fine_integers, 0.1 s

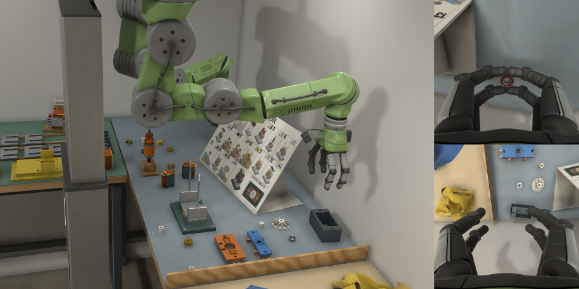R 510 -274 1043, 0 0 -100, 0 100 0, 71, tips 18 -44 147, 18 44 146, -18 44 146, -18 -44 146. L 435 452 897, 1 1 -100, -30 95 0, 0, tips 18 7 130, 18 -6 131, -18 -6 131, -18 6 131. Base. Camera -195 -1389 1703, 30 86 -42, 95 -30 7
50996,-27450,104337,2,-31385,-48,7143,1842,-4372,14669,1842,4371,14647,-1842,4371,14647,-1842,-4368,14649,43509,45234,89737,-4806,30942,73,0,1845,669,13021,1842,-558,13051,-1842,-582,13095,-1842,617,13096,0,0,0

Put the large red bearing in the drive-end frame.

50991,-27450,104347,2,-31385,-53,7126,1842,-4355,14670,1842,4395,14645,-1842,4396,14645,-1842,-4391,14646,41545,45090,94861,-1413,31357,-109,53,1843,315,12825,1842,44,12742,-1842,54,12767,-1842,-16,12774,-1,-3,0
